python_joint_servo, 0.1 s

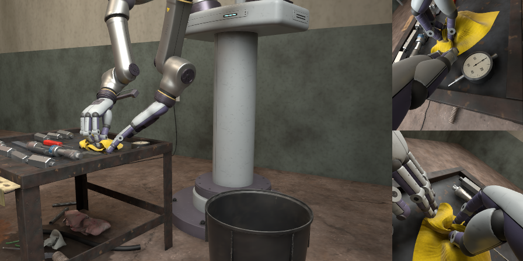R joints 10 104 74 -21 -37 -19, 542 -98 22, 9 15 -98, 90 41 14, 0, tips 19 48 134, 24 66 139, 6 60 137, -12 52 132. L joints -2 105 77 0 -23 -44, 458 45 6, -9 9 -99, -73 67 13, 34, tips 61 -114 82, 34 -159 104, 6 -170 111, -22 -160 106. Camera 1004 777 211, -70 -70 -15, -70 71 0
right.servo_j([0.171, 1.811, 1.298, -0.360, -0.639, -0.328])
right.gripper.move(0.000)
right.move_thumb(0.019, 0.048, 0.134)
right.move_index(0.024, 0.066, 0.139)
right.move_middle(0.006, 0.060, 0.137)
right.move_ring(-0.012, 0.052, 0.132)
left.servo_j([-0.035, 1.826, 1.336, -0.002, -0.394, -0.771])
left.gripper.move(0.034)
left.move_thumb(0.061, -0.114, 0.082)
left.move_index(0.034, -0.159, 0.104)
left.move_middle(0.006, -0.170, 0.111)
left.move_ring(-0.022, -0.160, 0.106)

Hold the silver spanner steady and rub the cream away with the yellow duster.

right.servo_j([0.163, 1.825, 1.280, -0.350, -0.636, -0.325])
right.gripper.move(0.001)
right.move_thumb(0.021, 0.075, 0.120)
right.move_index(0.022, 0.041, 0.128)
right.move_middle(0.005, 0.050, 0.132)
right.move_ring(-0.012, 0.051, 0.131)
left.servo_j([-0.041, 1.834, 1.285, 0.110, -0.319, -0.867])
left.gripper.move(0.019)
left.move_thumb(0.062, -0.114, 0.082)
left.move_index(0.034, -0.159, 0.105)
left.move_middle(0.005, -0.159, 0.122)
left.move_ring(-0.023, -0.160, 0.106)
